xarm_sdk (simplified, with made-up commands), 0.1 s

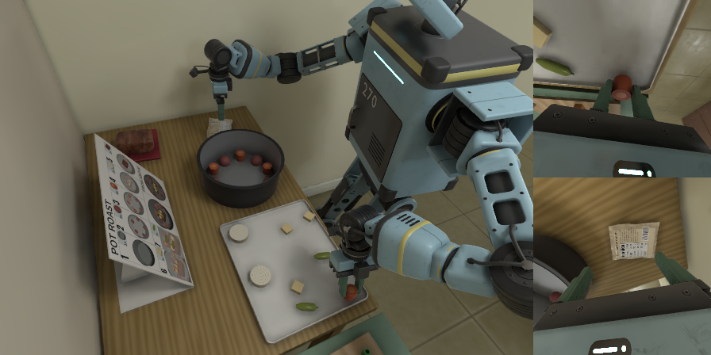R 518 -300 129, 0 0 -100, 0 -100 0, 110. L 249 408 40, -2 36 -93, -100 -6 0, 33. Base. Camera 591 693 808, -19 -66 -72, -98 19 8
right.set_servo_cartesian([517.7, -300.1, 128.5, -180.0, 0.0, 0.0])
right.set_gripper_position(850)
left.set_servo_cartesian([249.5, 408.1, 39.8, 180.0, 21.2, -86.9])
left.set_gripper_position(253)
base.move(0.0, 0.0, 0.0)

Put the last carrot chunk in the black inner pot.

right.set_servo_cartesian([517.5, -300.2, 128.7, -180.0, 0.0, 0.0])
left.set_servo_cartesian([250.8, 405.6, 79.1, 179.9, 21.2, -85.9])
left.set_gripper_position(237)
base.move(0.0, -0.2, 0.0)
